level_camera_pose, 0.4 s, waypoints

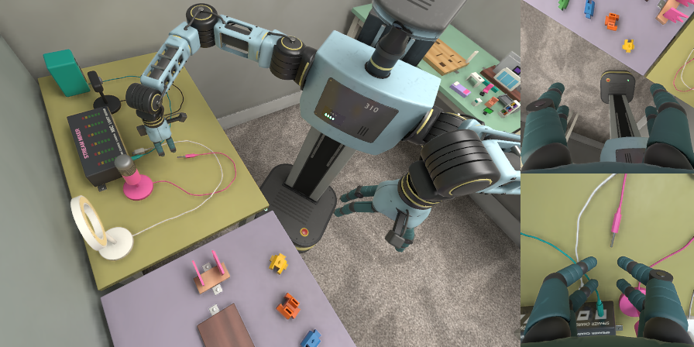R -214 754 513, 7 100 4, 43 1 -90, 26, tips 19 -21 131, 19 21 131, -19 21 131, -19 -21 131. L 289 474 179, 0 100 0, -87 0 50, 112, tips 19 66 131, 19 -66 131, -19 -66 131, -19 66 131. Base. Camera 1612, 12 86 49, 99 -13 0
R447688378507600504543501410026t500500500i500500500m500500500r500500500 L572618295500600500413500550112t500500500i500500500m500500500r500500500 B500500500

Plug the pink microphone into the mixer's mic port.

R470690383507600502527500404026m500501500
